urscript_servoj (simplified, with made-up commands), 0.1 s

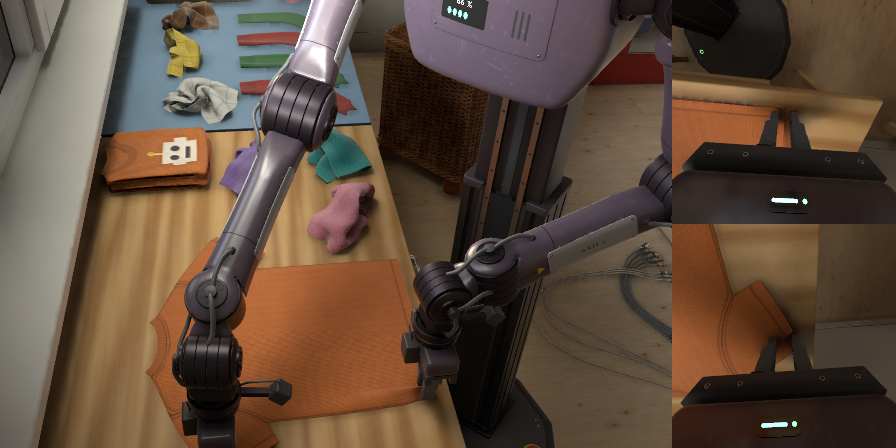R joints 37 -4 -20 28 -19 -62 81, 562 -105 774, 1 0 -100, 72 70 1, 21. L joints -15 11 -37 93 0 -74 -7, 279 62 774, 0 0 -100, 71 70 0, 16. Torso joints 891. Base. Camera 959 359 1717, -62 -44 -65, -59 80 3
right: servoj([0.6409, -0.0637, -0.3508, 0.4806, -0.3316, -1.0735, 1.4133])
right: rq_move(206)
left: servoj([-0.2623, 0.1992, -0.6386, 1.6237, 0.0003, -1.2932, -0.1289])
left: rq_move(218)
set_torso([0.891])
set_base([0.000, 0.000, 0.0000])

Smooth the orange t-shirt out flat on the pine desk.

right: servoj([0.6292, -0.0566, -0.3453, 0.4929, -0.3417, -1.0809, 1.4156])
right: rq_move(229)
left: servoj([-0.2608, 0.1990, -0.6461, 1.6171, 0.0044, -1.2883, -0.1257])
left: rq_move(228)
set_base([0.000, 0.000, -0.0002])
